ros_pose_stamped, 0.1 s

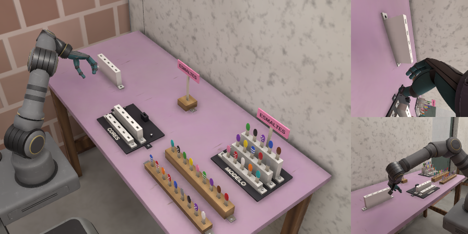R 423 289 110, 4 -57 -82, 100 3 3, 34, tips 13 16 105, 17 63 105, 3 62 106. Base. Camera -70 -1028 1046, 44 61 -66, 81 -58 0
pose: {position: {x: 0.4227, y: 0.2892, z: 0.1101}, orientation: {x: 0.667, y: 0.682, z: -0.198, w: 0.225}}
gripper: {position: 0.0342}
thumb: {thumb_x: 0.0127, thumb_y: 0.0157, thumb_z: 0.1049}
index: {index_x: 0.0174, index_y: 0.0626, index_z: 0.1054}
middle: {middle_x: 0.0032, middle_y: 0.0624, middle_z: 0.1059}
base: {forward: 0.0000, left: 0.0000, turn_left: 0.000}

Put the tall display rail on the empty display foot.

pose: {position: {x: 0.4587, y: 0.3060, z: 0.1101}, orientation: {x: 0.689, y: 0.698, z: -0.130, w: 0.146}}
gripper: {position: 0.0343}
thumb: {thumb_x: 0.0128, thumb_y: 0.0155, thumb_z: 0.1049}
index: {index_x: 0.0174, index_y: 0.0625, index_z: 0.1054}
middle: {middle_x: 0.0032, middle_y: 0.0623, middle_z: 0.1059}
base: {forward: 0.0000, left: 0.0003, turn_left: 0.000}
